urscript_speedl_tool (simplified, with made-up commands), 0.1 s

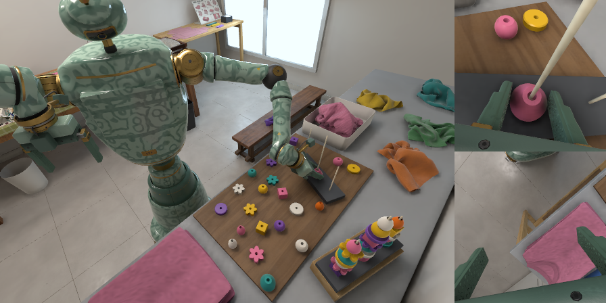R -427 363 386, 0 100 0, 98 0 22, 110. L 302 684 577, 75 66 8, 11 0 -99, 45. Base. Camera 733, -6 68 73, 100 9 0

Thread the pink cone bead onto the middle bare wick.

right: speedl(in_tool([0.000, 0.000, 0.000, 0.00, 0.00, 0.00]), a=5)
right: rq_move(0)
left: speedl(in_tool([0.000, 0.000, 0.000, 0.00, 0.00, 0.00]), a=5)
left: rq_move(123)
set_base([0.000, 0.000, 0.00])
